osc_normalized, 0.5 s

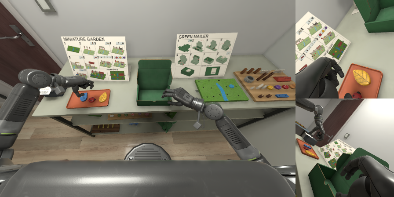R 375 -107 918, 39 55 -74, 42 61 67, 36, tips 14 21 124, 24 73 126, 6 72 125, -10 40 66, -22 39 60. L 431 357 914, 1 -3 -100, -83 56 -3, 25, tips 15 -19 111, 16 -74 113, 6 -44 71, -10 -40 64, -21 -39 57. Base. Head 0 55. Camera 78 1 1382, 55 0 -84, 0 -100 0

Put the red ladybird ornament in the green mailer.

[0.001, 0.002, 0.000, 0.000, 0.000, 0.000, 0.24, 0.000, 0.000, 0.000, 0.000, 0.000, 0.000, 0.000, 0.000, 0.000, 0.000, 0.000, 0.000, 0.000, 0.000, 0.000, 0.024, 0.256, -0.243, 0.022, 0.018, 0.013, 0.29, 0.000, 0.053, -0.002, -0.009, -0.052, -0.008, -0.001, 0.000, 0.022, 0.000, 0.000, 0.019, -0.002, 0.000, 0.014, 0.000, 0.000, 0.000, 0.000, 0.000]
